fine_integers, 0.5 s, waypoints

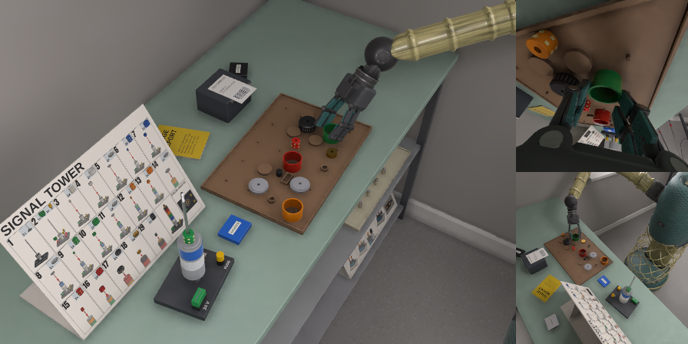R 770 -306 48, 25 55 -80, -91 42 0, 49. Base. Camera 307 757 1122, 37 -57 -74, -84 -54 0
77045,-30647,4835,-13780,21510,4638,4873,0,0,0

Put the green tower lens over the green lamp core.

77041,-30268,9123,-13663,21557,4623,3883,3,5,1
